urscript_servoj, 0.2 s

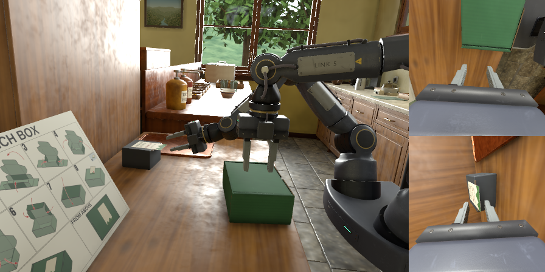R joints -6 45 -4 89 38 -34 46, 727 -232 95, 92 -20 -35, -34 8 -94, 36. L joints -9 24 6 81 -22 81 -70, 490 181 171, 0 0 -100, -100 0 0, 47. Torso joints 395. Base. Camera 641 852 419, -3 -97 -26, -100 2 5
servoj([-0.0990, 0.7869, -0.0721, 1.5619, 0.6608, -0.5875, 0.7979]) # right
rq_move(172) # right
servoj([-0.1634, 0.4259, 0.1128, 1.4100, -0.3923, 1.4163, -1.2187]) # left
rq_move(147) # left
set_torso([0.395])
set_base([0.000, 0.000, 0.0000])

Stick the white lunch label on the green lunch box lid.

servoj([-0.0820, 0.8320, -0.0742, 1.4928, 0.6554, -0.5609, 0.7942]) # right
set_base([0.000, 0.000, -0.0005])
